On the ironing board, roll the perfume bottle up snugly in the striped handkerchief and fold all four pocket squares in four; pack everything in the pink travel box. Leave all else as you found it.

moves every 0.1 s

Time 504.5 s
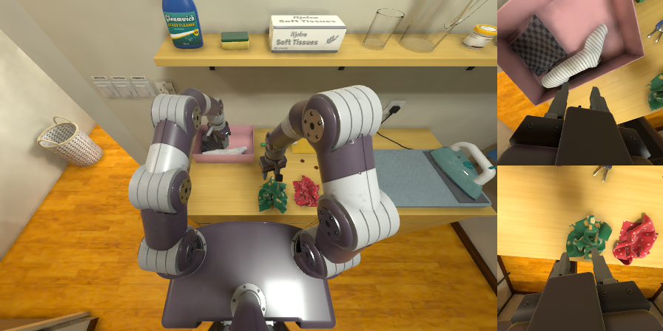C558 R521661338500600500596500528042e533546300 L467661384501600507576503435042e459565324 E500557

R487505501500503500500 L512500494499519500500
R487505500500503500500 L512499494499518500500
R486505500500503501500 L512498494499518501500
R486504500501503501500 L512499495499519501500
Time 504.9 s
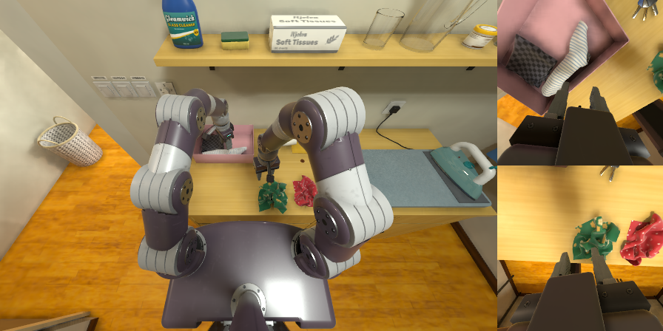C558 R515663338500600500597500524042e530548302 L473662382502600504555503416042e462565323 E500557

R487505500 L512499495499519501500
R487505500500502500500 L512499494499519501500
R487505501500503500500 L512499494499519501500
R486505500500503501500 L512499494499518501500
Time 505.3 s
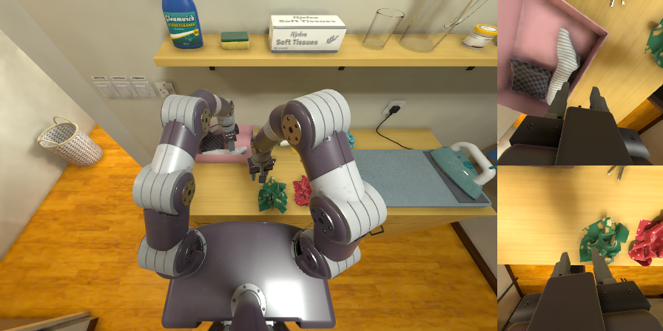C558 R509666339501600500598499520042e526550303 L478662380501600502529502404042e465565323 E500557

R486505500500503501500 L512499495499518501500
R487506500500503500500 L512499495499519501500
R487505500500503500500 L512499495499519500500
R487505500 L512499495499517500500
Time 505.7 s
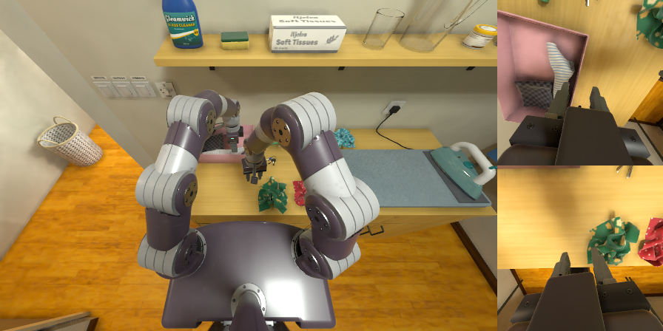C558 R503668339501600499599500515042e522553305 L483661379501600500501500400042e467565323 E500557

R492503500501501501500 L507499496499510501500
L503499498500504500500
hold
R500499498500500500500
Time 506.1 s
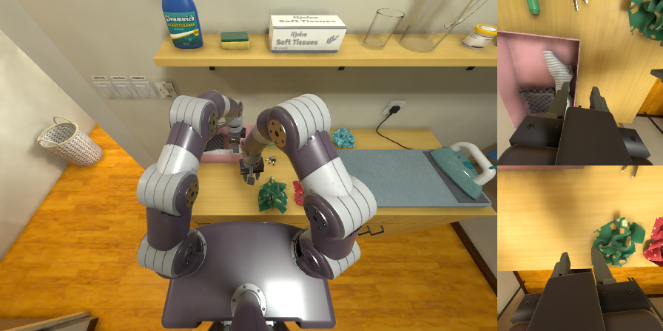C558 R501669339500600500599500514042e521554305 L485661378500600500491500400042e469565322 E500557

hold
R500499499
B499499500
B492495500
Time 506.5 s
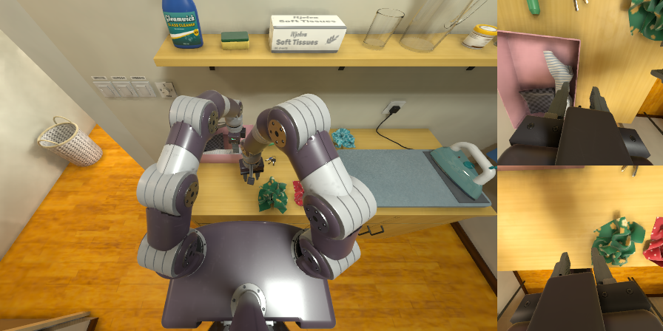C558 R501669339500600500599500514042e521554305 L485661378501600500491500400042e469565322 E500557

L500499498 B481487501
B468479502
B459473503
B455470502
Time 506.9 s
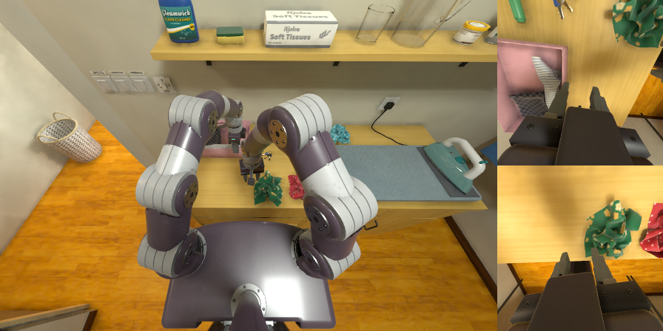C558 R502669338500600500599500514042e522553303 L485662376501600500491500400042e469565320 E500557

B458472502
B465477502
B478485501
B491493501
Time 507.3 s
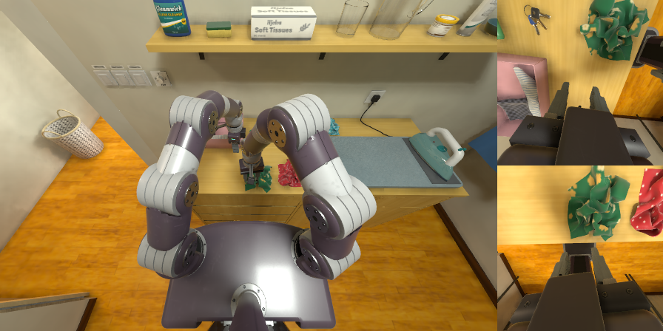C557 R501669340500600501599500514042e519554308 L484661379500600500491500400042e467566325 E500557

hold
hold
hold
hold
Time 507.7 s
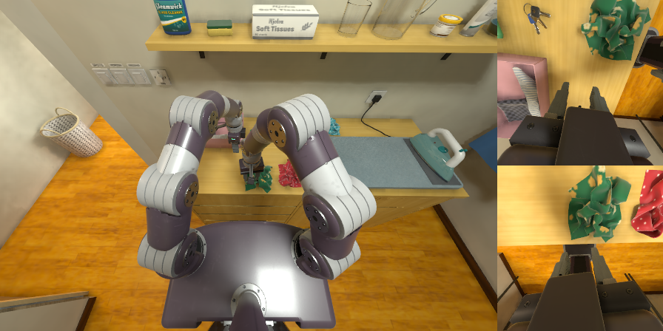C558 R501669339500600500599500514042e521554305 L485662378501600500491500400042e469565322 E500557

R501499496 L502498496500501500500
R500505499 L504504498500507500500
R499512502 L506511499500514500500
R499515502 L507514499500517500500
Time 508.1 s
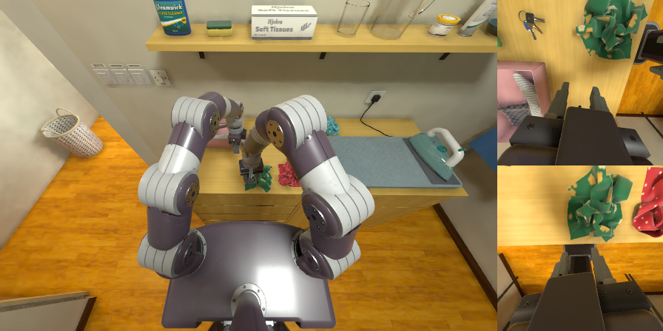C558 R501672340500600500599500514042e520556307 L486664378500600499481499402042e469567324 E500557

R499514501 L507513499501517500500
R500513500 L507512497501517500500
R500513499 L507512496501517500500
R499514500 L508512497500516500500
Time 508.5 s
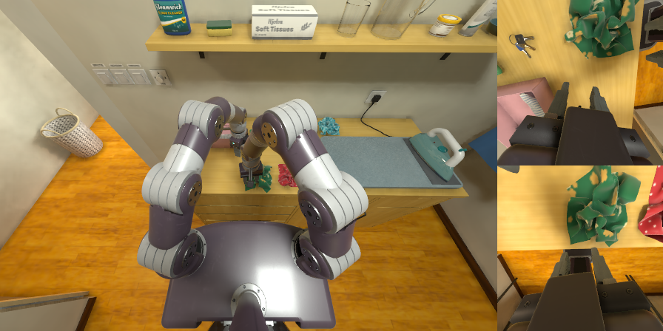C558 R501678340500600500599500514042e518560310 L489670377500600500457500410042e471570324 E500557

R499514501 L508513498500516500500
R499514501 L507514499501517500500
R499514500500501500500 L507513499501517500500
R499514500 L508512497500517500500
